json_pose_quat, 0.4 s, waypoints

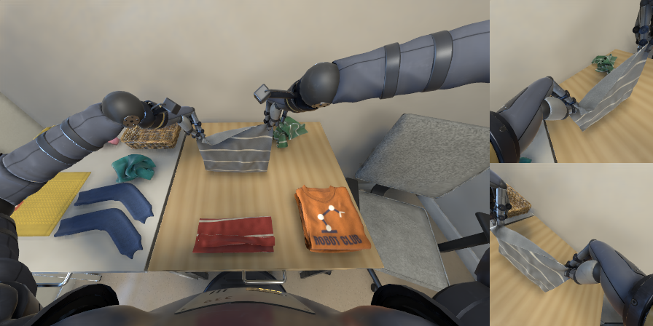R 534 -73 1073, 8 12 -99, 97 23 11, 0, tips 15 41 125, 23 50 125, 4 48 126, -13 47 122, -27 49 110. L 533 145 1031, 2 -36 -93, -97 22 -11, 0, tips 13 -43 125, 22 -50 126, 4 -51 126, -13 -47 122, -28 -49 110. Base. Head 0 52. Camera 125 0 1407, 61 0 -79, 0 -100 0
{"right": {"position": [0.534, -0.073, 1.073], "rotation": [0.005, -0.615, -0.785, -0.075], "gripper": 0.000, "thumb": [0.015, 0.041, 0.125], "index": [0.023, 0.050, 0.125], "middle": [0.004, 0.048, 0.126], "ring": [-0.013, 0.047, 0.122], "little": [-0.027, 0.049, 0.110]}, "left": {"position": [0.533, 0.145, 1.031], "rotation": [0.103, 0.604, -0.776, 0.151], "gripper": 0.000, "thumb": [0.013, -0.043, 0.125], "index": [0.022, -0.050, 0.126], "middle": [0.004, -0.051, 0.126], "ring": [-0.013, -0.047, 0.122], "little": [-0.028, -0.049, 0.110]}, "base": [0.000, 0.000, 0.000], "head": [0.001, 0.909]}

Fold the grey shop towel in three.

{"right": {"position": [0.533, -0.073, 1.052], "rotation": [0.007, -0.615, -0.785, -0.072], "thumb": [0.017, 0.063, 0.116], "index": [0.020, 0.037, 0.121], "middle": [0.005, 0.041, 0.123]}, "left": {"position": [0.530, 0.145, 1.010], "rotation": [0.104, 0.604, -0.776, 0.149], "thumb": [0.017, -0.065, 0.116], "index": [0.020, -0.037, 0.120], "middle": [0.004, -0.044, 0.122], "ring": [-0.013, -0.048, 0.122]}, "base": [0.001, 0.000, 0.000], "head": [-0.001, 0.908]}
